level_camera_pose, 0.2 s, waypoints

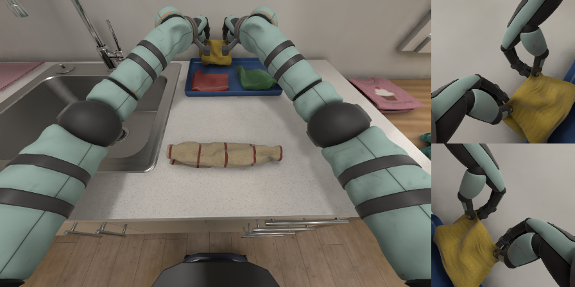R 41 197 611, -13 77 62, -29 -63 72, 0, tips 14 36 102, 18 47 104, 3 49 104. L -38 197 610, 13 77 62, -29 63 -72, 0, tips 14 -37 102, 18 -48 104, 4 -49 104. Base. Head 0 35. Camera 1200, 0 80 59, 100 0 0
R510549403487577562471437572000t500500500i500500500m500500500 L490549402513577562471563428000t500500500i500500500m500500500 B500500500 E500500

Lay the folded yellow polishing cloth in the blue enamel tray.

R511552400487580559471440575000t501510496i499490496m501496498 L490551399513580559471560425000t500489495i499509497m500503498 B500501500
